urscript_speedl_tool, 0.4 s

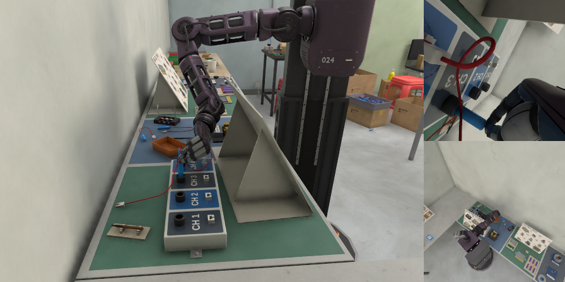R -80 360 678, -78 37 -51, 57 7 -82, 0, tips 11 37 102, 14 42 103, 5 37 59, -9 34 53, -18 33 48. Base. Camera 460, 0 41 91, 100 0 0

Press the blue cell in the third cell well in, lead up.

speedl(in_tool([0.022, 0.002, 0.007, 0.00, 0.00, 0.00]), a=5)
rq_move(255)
set_thumb([-0.005, -0.027, 0.017])
set_index([-0.005, 0.022, 0.017])
set_middle([0.000, 0.000, -0.010])
set_ring([0.000, 0.000, -0.007])
set_little([0.000, 0.001, -0.009])
set_base([0.000, 0.000, 0.000])
